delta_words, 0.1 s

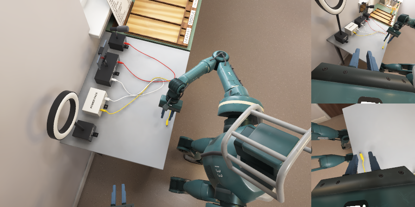R 112 1086 306, -15 87 -47, -96 -1 29, 32. L -95 872 -39, -10 50 86, 99 0 11, 22. Base. Camera 1985, 5 94 33, 100 -5 0

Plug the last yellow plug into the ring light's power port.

R right 11 down 22 near 1 ccw 8 L right 0 open 1 B500500500
